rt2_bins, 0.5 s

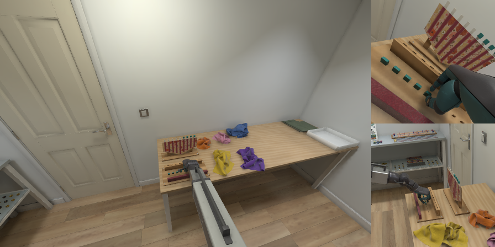R 710 -10 835, 8 0 -100, 100 1 8, 0, tips 15 34 122, 16 62 122, 6 36 87, -9 31 78, -18 32 70. Base. Camera 42 150 1694, 83 -20 -51, -23 -97 0

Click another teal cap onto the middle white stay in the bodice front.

0 126 128 123 128 128 128 255 128 132 128 127 131 129 128 128 128 128 128 128 128 128 128 128 128 128
